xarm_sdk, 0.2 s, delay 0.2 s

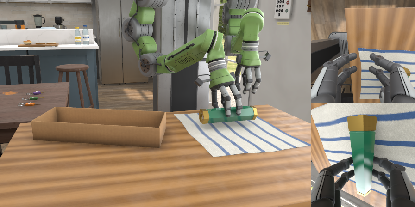R 434 -1 45, 40 14 -90, -91 -1 -41, 39, tips 18 -28 146, 18 27 146, -18 27 146, -18 -27 147. L 293 136 89, 0 0 -100, 100 1 0, 30, tips 18 23 147, 18 -23 147, -18 -23 147, -18 23 147. Base. Camera 1277 -434 340, -94 20 -28, 21 98 0
right.set_servo_cartesian([433.9, -1.4, 44.9, -155.7, 7.2, -86.3])
right.set_gripper_position(260)
right.move_thumb(18.4, -27.8, 146.1)
right.move_index(18.4, 26.7, 145.7)
right.move_middle(-18.4, 27.1, 146.3)
right.move_ring(-18.4, -27.4, 146.5)
left.set_servo_cartesian([292.9, 135.7, 89.5, -179.9, -0.2, 90.5])
left.set_gripper_position(200)
left.move_thumb(18.4, 22.9, 146.9)
left.move_index(18.4, -22.8, 146.5)
left.move_middle(-18.4, -22.8, 146.5)
left.move_ring(-18.4, 22.8, 146.5)
base.move(0.0, 0.0, 0.0)

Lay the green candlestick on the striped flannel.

right.set_servo_cartesian([434.1, -1.9, 26.0, -155.6, 7.5, -86.3])
right.set_gripper_position(173)
right.move_thumb(18.4, -28.9, 146.1)
right.move_index(18.4, 27.8, 145.7)
right.move_middle(-18.4, 28.1, 146.3)
right.move_ring(-18.4, -28.5, 146.6)
left.set_servo_cartesian([292.8, 135.4, 89.5, -179.9, -0.2, 90.5])
left.set_gripper_position(202)
left.move_thumb(18.4, 22.7, 146.3)
left.move_index(18.4, -23.2, 146.6)
left.move_middle(-18.4, -23.2, 146.6)
left.move_ring(-18.4, 23.2, 146.6)
base.move(0.0, 0.1, 0.0)
